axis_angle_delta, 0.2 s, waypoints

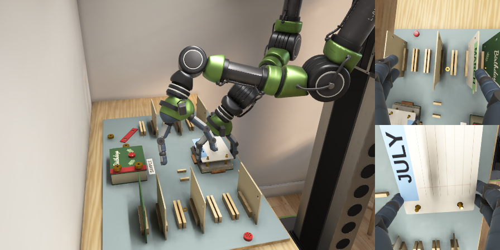R 421 14 880, 1 -4 -100, -100 0 -1, 104, tips 0 -60 146, 12 61 147, -12 60 146. L 560 192 1025, -17 47 -87, 98 -1 -20, 118, tips 0 68 145, 12 -67 147, -12 -68 147. Base. Camera 726 867 1484, -21 -85 -48, -97 23 1

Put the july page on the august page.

right position: 0.0 0.0 -1.4; rotation: 0.37 -0.93 0.02 0.1; gripper: 8.9; thumb: 0.0 1.8 0.2; index: 0.0 -1.4 0.2; middle: 0.0 -1.5 0.2
left position: 0.0 0.0 0.0; gripper: 12.0; thumb: 0.0 0.0 0.0; index: 0.0 0.0 0.0; middle: 0.0 0.0 0.0
base: 0.0 0.0 0.0
